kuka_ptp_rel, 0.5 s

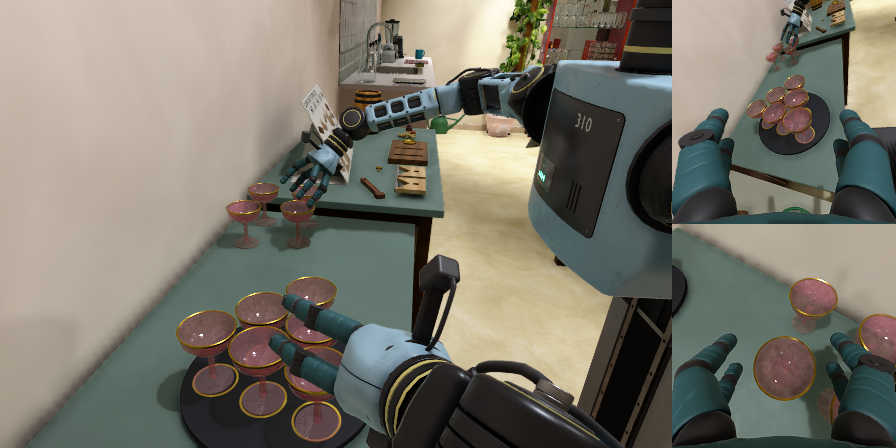R joints 43 85 -60 83 126 -38 35, 540 -470 148, 62 35 -70, 50 -87 0, 97, tips 19 -57 131, 19 56 131, -19 57 131, -19 -56 131. L joints -14 37 33 126 -73 87 -166, 378 244 275, 32 -86 -40, -91 -17 -38, 112, tips 19 66 131, 19 -66 131, -19 -66 131, -19 66 131. Torso joints 692. Base. Camera 377 568 544, 6 -90 -42, -100 -7 2

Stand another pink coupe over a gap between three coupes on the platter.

R: PTP_REL {A1 -1.59, A2 -4.30, A3 -0.47, A4 -3.73, A5 -0.45, A6 1.64, A7 -2.00}
L: PTP_REL {A1 -0.05, A2 -0.04, A3 0.06, A4 0.04, A5 0.02, A6 0.03, A7 -0.02}
